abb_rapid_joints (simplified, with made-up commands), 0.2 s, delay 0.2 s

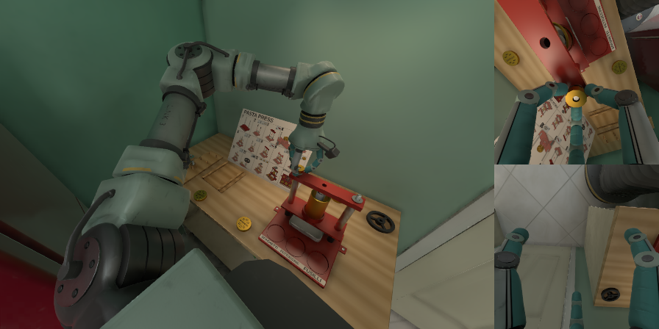R joints 81 59 -67 123 -135 134 127, 399 -288 191, 0 0 -100, 37 93 0, 142, tips 0 -82 147, 71 41 147, -71 41 147. L joints 122 40 -114 103 -97 99 -148, 479 210 261, 0 -1 -100, -100 -10 0, 30, tips 0 22 147, 21 -11 146, -20 -12 146. Torso joints 310. Base. Head 44 39. Camera 87 59 595, 56 53 -64, 69 -72 0
T_ROB_R: MoveAbsJ [81.0,59.0,-66.8,123.4,-134.8,133.6,126.5], v10, fine, tool0;
T_ROB_R: g_MoveTo 142.1;
T_ROB_R: Set_thumb [0.0,-81.8,146.7];
T_ROB_R: Set_index [70.7,40.8,146.7];
T_ROB_R: Set_middle [-70.7,40.8,146.7];
T_ROB_L: MoveAbsJ [122.1,39.6,-113.9,103.2,-97.2,98.9,-147.8], v10, fine, tool0;
T_ROB_L: g_MoveTo 29.9;
T_ROB_L: Set_thumb [0.0,22.5,146.7];
T_ROB_L: Set_index [20.7,-11.1,146.5];
T_ROB_L: Set_middle [-19.7,-11.6,145.8];
Set_torso [309.7];
Set_base [0.0,0.0,0.0];
Set_head [43.6,39.4];

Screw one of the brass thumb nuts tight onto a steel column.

T_ROB_L: MoveAbsJ [120.4,40.0,-111.4,103.2,-99.3,101.1,-92.2], v50, fine, tool0;
T_ROB_L: g_MoveTo 36.0;
T_ROB_L: Set_thumb [0.0,26.3,146.7];
T_ROB_L: Set_index [22.4,-12.5,146.7];
T_ROB_L: Set_middle [-22.1,-13.2,145.9];
